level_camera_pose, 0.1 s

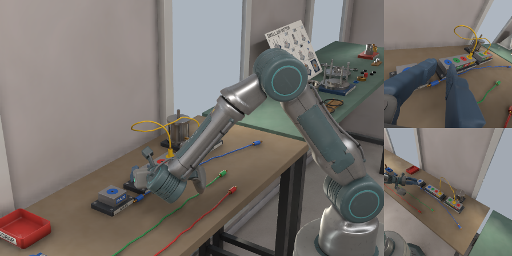R -127 700 1338, -27 33 91, 96 2 28, 25. Camera 1664, 0 39 92, 100 0 0
R468675585473533591596502528025

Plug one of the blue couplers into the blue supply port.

R467674586493545589600506505035
